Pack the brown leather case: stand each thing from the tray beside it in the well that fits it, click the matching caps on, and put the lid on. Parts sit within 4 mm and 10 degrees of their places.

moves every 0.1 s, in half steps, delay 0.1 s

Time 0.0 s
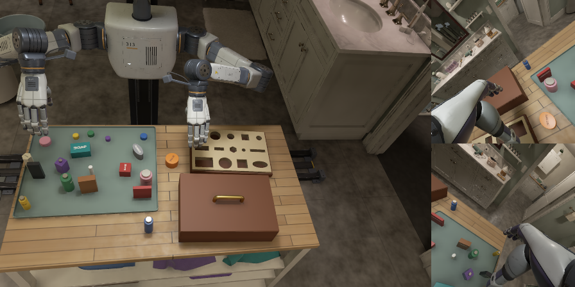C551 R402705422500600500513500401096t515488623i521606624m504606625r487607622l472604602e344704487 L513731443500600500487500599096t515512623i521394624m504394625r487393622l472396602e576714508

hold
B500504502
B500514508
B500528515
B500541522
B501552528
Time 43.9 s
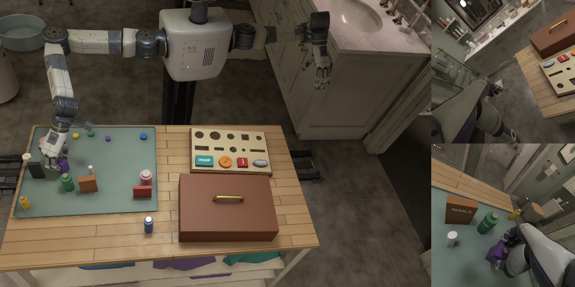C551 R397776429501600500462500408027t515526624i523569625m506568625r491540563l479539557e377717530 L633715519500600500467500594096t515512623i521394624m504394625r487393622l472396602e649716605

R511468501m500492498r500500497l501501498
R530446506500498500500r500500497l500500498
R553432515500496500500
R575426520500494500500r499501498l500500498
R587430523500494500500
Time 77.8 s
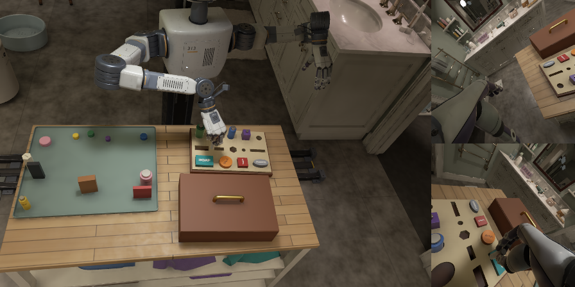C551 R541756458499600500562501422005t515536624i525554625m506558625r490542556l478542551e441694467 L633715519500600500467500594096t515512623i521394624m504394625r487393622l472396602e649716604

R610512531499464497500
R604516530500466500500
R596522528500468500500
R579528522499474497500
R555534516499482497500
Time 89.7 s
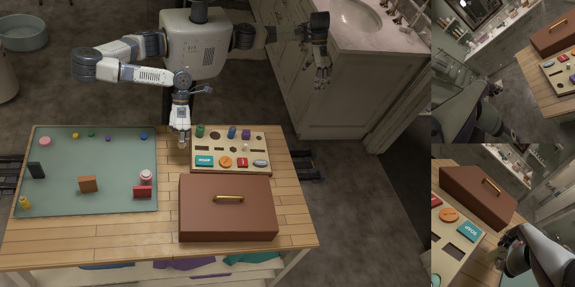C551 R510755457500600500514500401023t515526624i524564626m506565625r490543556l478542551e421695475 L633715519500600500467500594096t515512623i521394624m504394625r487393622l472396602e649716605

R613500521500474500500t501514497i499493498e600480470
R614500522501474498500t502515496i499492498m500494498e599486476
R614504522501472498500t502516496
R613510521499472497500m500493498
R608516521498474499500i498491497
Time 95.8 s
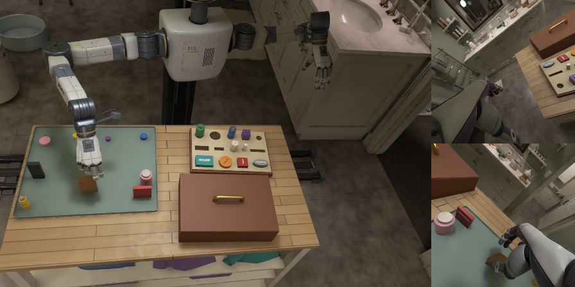C551 R433759413500600500529500404035t515522624i524572626m507572626r490540566l478539559e385717507 L633715519500600500467500594096t515512623i521394624m504394625r487393622l472396602e649716604

R461518485
R476512490
R489504495499502502500
R496502498
hold
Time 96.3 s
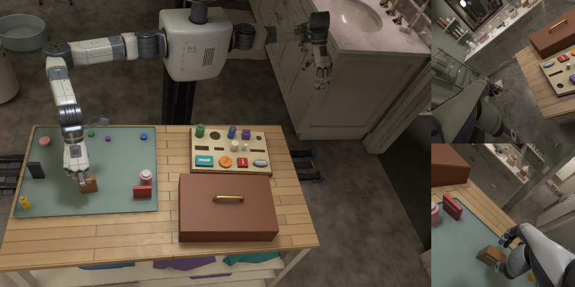C551 R426762409500600500527500404035t515522624i524572626m507572626r490540566l478539559e385717508 L633715519500600500467500594096t515512623i521394624m504394625r487393622l472396602e649716604

hold
hold
R500508500
R498518499498502499500
R498528499
R500532500t500505500i500493500m500493500
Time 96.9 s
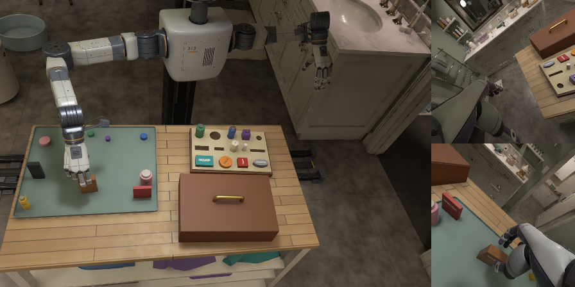C551 R425764409500600500526500403035t515522624i524572626m507572626r490540566l478539559e385718508 L633715519500600500467500594096t515512623i521394624m504394625r487393622l472396602e649716604

R500526500t500511500i500487500m500487500
R500518500t500511500i500487500m500487500
Rt500510500i500493499m500494499
R500504500t501502499i499498499
Rt501509497i499496498m499496497r500501498l501500499
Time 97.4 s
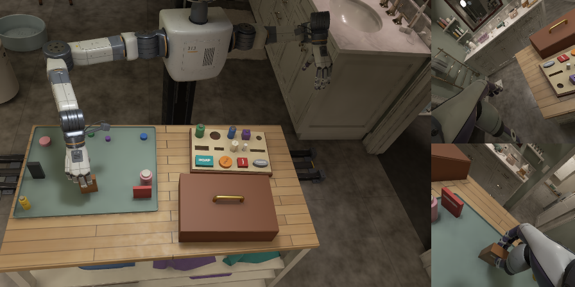C551 R426769409500600499526499403018t515529625i524562626m507562626r490540566l478539559e385718508 L633715519500600500467500594096t515512623i521394624m504394625r487393622l472396602e649716604

R500504500t502514495i498492497m499493497r500500497l501500497
Rt502516495m499493497
R500500500t502516495i499491497m500492497r500500497
R502486501r500500497l500500498
R507470504l500500498
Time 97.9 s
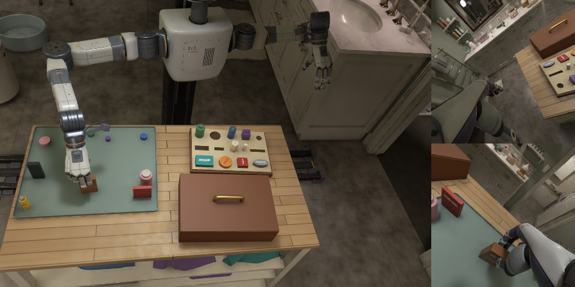C551 R425769409500600500526500403017t515530624i524561625m506562625r490540562l479539556e385718508 L633715519500600500467500594096t515512623i521394624m504394625r487393622l472396602e649716604

R529450514501502498500r500500497l500501498
R551440528500504500500
R576440540500504500500r500501497l500501498
R588446548500504500500
R597450553500504500500
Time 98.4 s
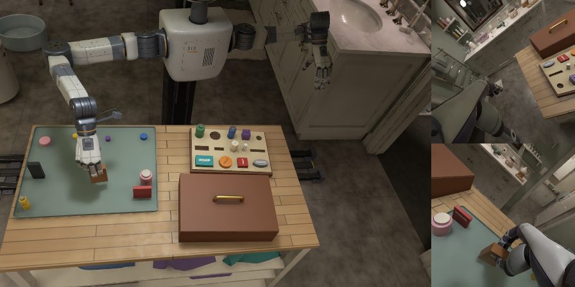C551 R437757416501600500523500403017t515530624i524561625m507562625r490540558l478541553e385717508 L633715519500600500467500594096t515512623i521394624m504394625r487393622l472396602e649716604

R595452552502506501500r500501498l500501498
R597456551502506501500
R599462552502506501500e523472462
R602478556501504498500r499502499e529468461
R602492556500506500500
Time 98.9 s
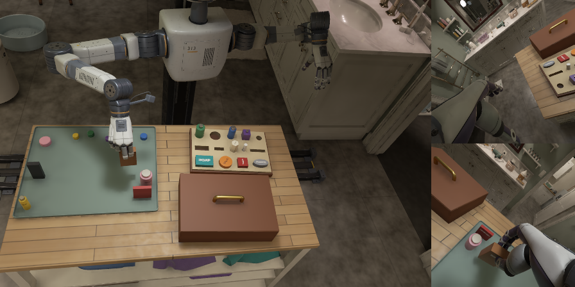C551 R462746429500600500519500402017t515530624i524561625m507562625r490542556l478542551e389713501 L633715519500600500467500594096t515512623i521394624m504394625r487393622l472396602e649716604

R604506556502506501500
R605510557502506501500
R604514556501506498500
R604514556501506498500e574464437
R604514556500506500500e586458436
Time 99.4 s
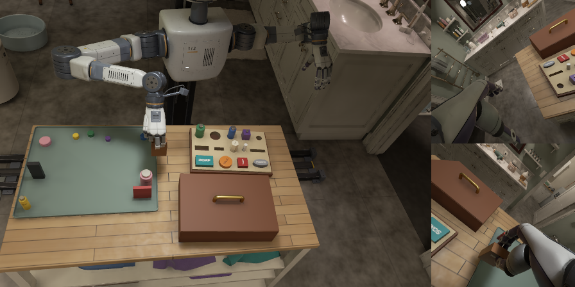C551 R488748443500600500513500401017t515530624i524561625m507562625r490543556l478542551e401706487 L633715519500600500467500594096t515512623i521394624m504394625r487393622l472396602e649716604

R602512556500506500500
R604516556
R604518556503504499500
R600518555502506501500
R591520550500506500500
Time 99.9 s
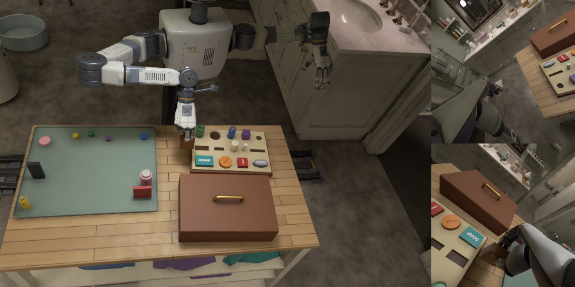C551 R514752457500600500509500400017t515530624i524561625m507562625r490543556l478542551e426697472 L633715519500600500467500594096t515512623i521394624m504394625r487393622l472396602e649716604

R572528539500504500500
R551534528501502498500
R529532514
R512522508e521500497
R504512502e509498500
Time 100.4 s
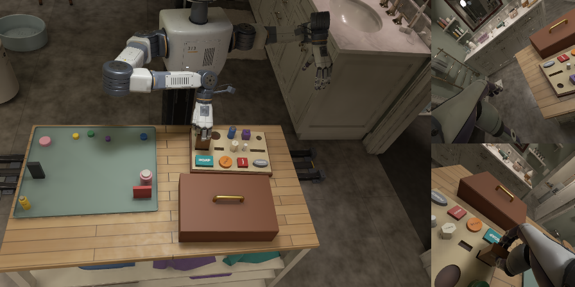C551 R528759465500600500506500400017t515530624i524561625m507562625r490543556l478542551e447697465 L633715519500600500467500594096t515512623i521394624m504394625r487393622l472396602e649716604

R502502501500500500500
R500500500
hold
hold
hold
R500502500497502501500
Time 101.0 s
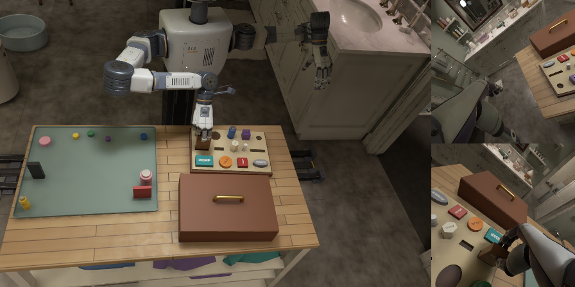C551 R528760465500600500506500400017t515530624i524561625m507562625r490543556l478542551e448697465 L633715519500600500467500594096t515512623i521394624m504394625r487393622l472396602e649716604

R500506500495504502500
R500510500
R500510500
R500514500500502500500
R499520502
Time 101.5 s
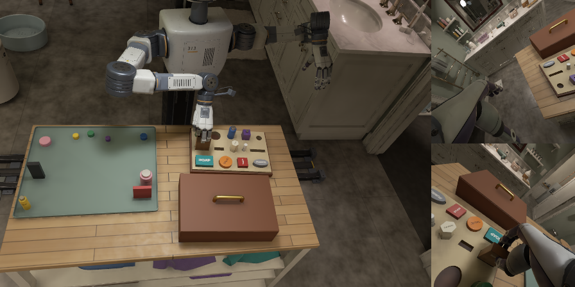C551 R528762465499600498504498400017t515530624i524561625m507562625r490543556l478542551e450698464 L633715519500600500467500594096t515512623i521394624m504394625r487393622l472396602e649716604

R499522502
R500522500
R500516500
R500510500
hold
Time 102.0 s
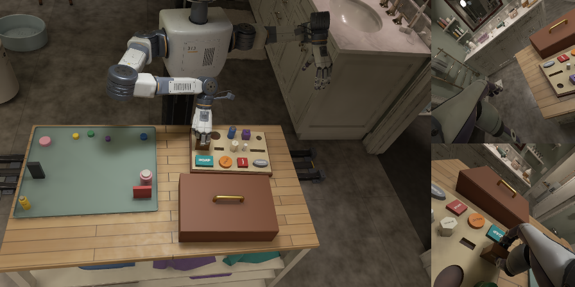C551 R528767465499600498503498400017t515530624i524561625m507562625r490543556l478542551e451700464 L633715519500600500467500594096t515512623i521394624m504394625r487393622l472396602e649716604

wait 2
Rt501508498i499496499m499496499
R500498500t500501500i500499500m500499500
Rt500498500i500502500m500502500
R500496500t500496500i500504500m500504500
R500484500t500494500i500508500m500508500r500499502l500499501
R500470500r501497503l500500503
R496448498500498500500t500498500m500504500r500499505l500499503
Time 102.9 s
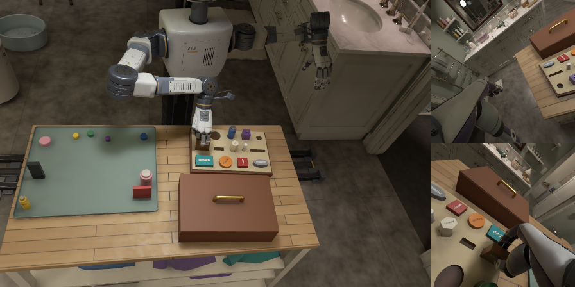C551 R528766465499600498503498400026t515525624i524566626m507566626r490543556l478542551e451700464 L633715519500600500467500594096t515512623i521394624m504394625r487393622l472396602e649716604

R487436494i499501500r500499504l501498506
R465444480500496500500r500501505
R438466467500492500500r500499505l500500503
R415488455502488501500r500499504l500500502
R401502452500486500500
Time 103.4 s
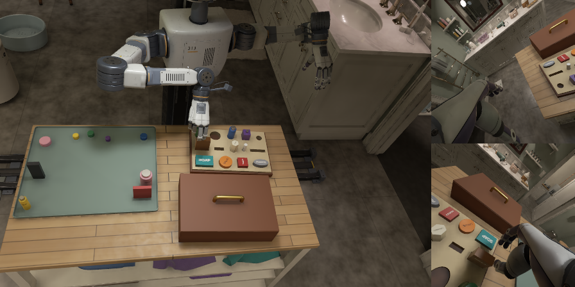C551 R522753461499600498506498400032t515523624i523570626m507570626r490541563l478539558e440695467 L634715519500600500467500594096t515512623i521394624m504394625r487393622l472396602e649716604

R394514458500486500500
R392520466500486500500r500500501l501500501
R388524473500486500500
R388526482500484500500
R388526491502484501500
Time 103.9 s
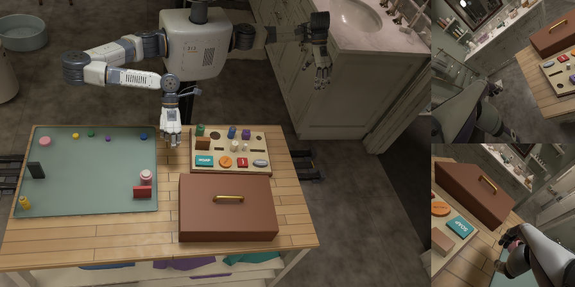C551 R496756452500600498519498402032t515523624i523570626m507570626r490540566l479539559e407705481 L633715519500600500467500594096t515512623i521394624m504394625r487393622l472396602e649716605

R386526499503484499500
R388526509501484498500
R390526519500484500500
R390524528500486500500
R394524534500486500500e456554641
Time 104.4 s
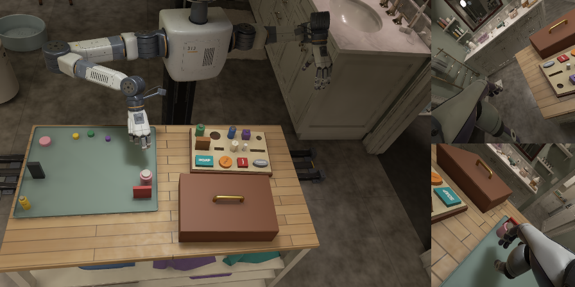C551 R467763452500600499533499405032t515523624i523570626m507570626r490540566l479539559e383719511 L633715519500600500467500594096t515512623i521394624m504394625r487393622l472396602e649716604

R396528542500484500500e470556644
R401534546500484500500e486550640
R410540549502488501500e494538631
R426544546502490501500e505530610
R450534533502492501500e504508576
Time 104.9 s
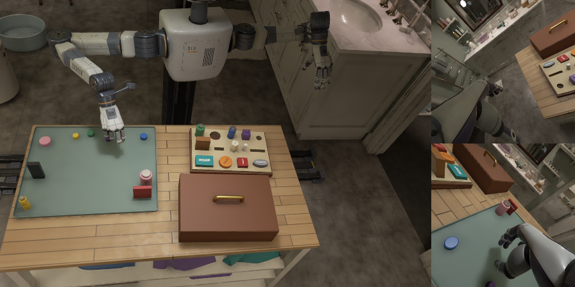C551 R442771463501600500544499410032t515523624i523570626m507570626r490540566l479539559e376731547 L633715519500600500467500594096t515512623i521394624m504394625r487393622l472396602e649716604

R473520518e501482538
R487512509e497472519
R487508507e496456516
R484508510e496418513
R484508510499498502500e499388506
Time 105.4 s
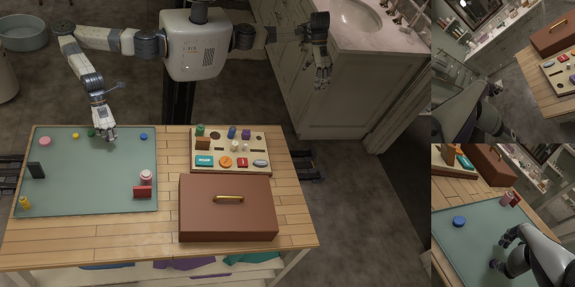C551 R434776468500600500547500412032t515523624i523570626m507570626r490540566l479539559e377727558 L633715519500600500467500594096t515512623i521394624m504394625r487393622l472396602e649716604

R489508508e506374487
R492510507500498500500e514374480
R491508509e525370472
R492508507500498500500e533376461
R497504505e529410461
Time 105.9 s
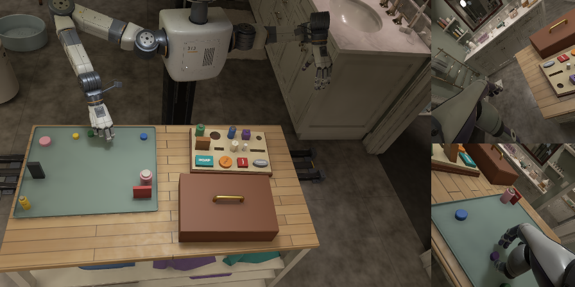C551 R431778470500600500548500412032t515523624i523570626m507570626r490540566l479539559e379697556 L633715519500600500467500594096t515512623i521394624m504394625r487393622l472396602e649716604

Re516454477
hold
hold
R500502500
hold
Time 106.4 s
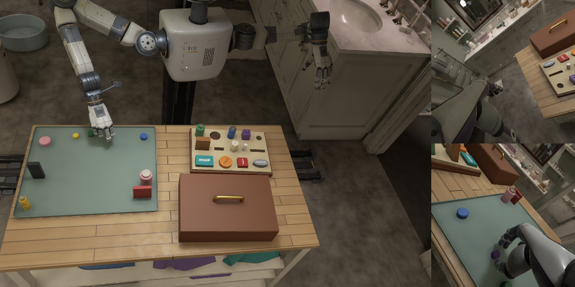C551 R430779471500600500549500413032t515523624i523570626m507570626r490540566l479539559e383685550 L633715519500600500467500594096t515512623i521394624m504394625r487393622l472396602e649716604

hold
R498506499
R498514499501498498500
R498524499
R500528500500500500500t500505500i500494500m500494500
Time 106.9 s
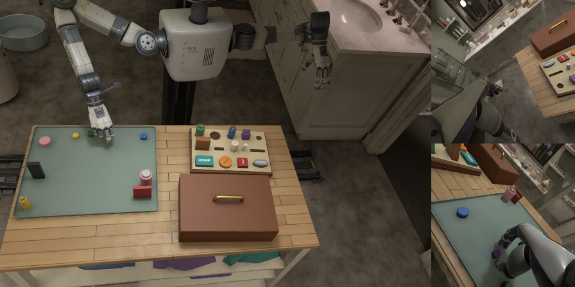C551 R430780471500600500549500413032t515523624i523570626m507570626r490540566l479539559e383686550 L633715519500600500467500594096t515512623i521394624m504394625r487393622l472396602e649716604

R499524502
R500514500i500494500m500494500
Rt500504500i500494500m500494500
Rt500504500i500494500m500494500
R500500500t500504500i500494499m500494499
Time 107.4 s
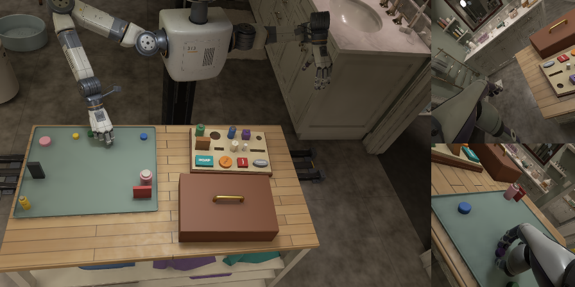C551 R430785471500600500549500413020t515528624i523563626m507563626r490540566l479539559e382688547 L633715519500600500467500594096t515512623i521394624m504394625r487393622l472396602e649716604

Rt501500500i500498499m500498499
Rt501508498i499496499m499496498r500500499l500500499
R500498500t502516495i499494498m499494497r500500497l500500497
R503486499t502521493i498491497m499492496
R511470496m500491496r500500497
